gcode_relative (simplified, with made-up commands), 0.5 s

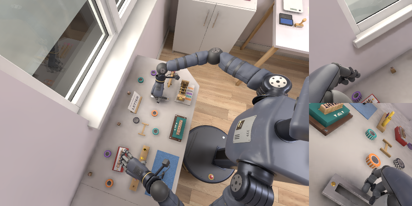R 578 -97 787, 0 0 -100, -18 98 0, 22, tips 17 21 107, 17 71 108, 7 44 67, -10 40 59, -21 40 54. L 520 321 933, 36 -22 -91, -93 1 -37, 96, tips 15 12 123, 21 -106 124, 4 -106 125, -13 -107 122, -28 -104 102. Base. Camera 407 282 1720, 18 -32 -93, -90 -44 -2

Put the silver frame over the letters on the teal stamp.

T1 G91 G1 X-61.6 Y42.5 Z38.0 A0.0 B-0.3 C26.7 S7.1
T1 M100 (thumb) 0.1 0.9 -0.5
T1 M100 (middle) 0.0 1.1 -3.8
T1 M100 (ring) -0.4 1.2 -2.2
T1 M100 (little) -0.4 1.4 -2.0
